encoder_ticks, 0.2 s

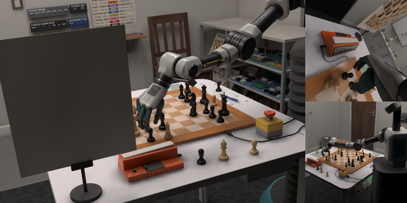R joints 57 24 36 6 -53 -10, 645 -538 81, -5 -23 -97, 98 -20 0, 43, tips 15 18 124, 24 75 125, 7 76 125, -10 40 67, -21 39 60. Torso joints 306. Base. Camera 1717 43 591, -83 -44 -33, -44 89 -7
2694,2325,2458,2122,1443,1936,43,15,18,124,24,75,125,7,76,125,-10,40,67,-21,39,60,306,0,0,2048

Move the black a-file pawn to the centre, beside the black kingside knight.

2701,2321,2414,2118,1479,1933,34,15,22,124,24,71,125,6,72,125,-10,40,67,-21,39,60,306,0,0,2048
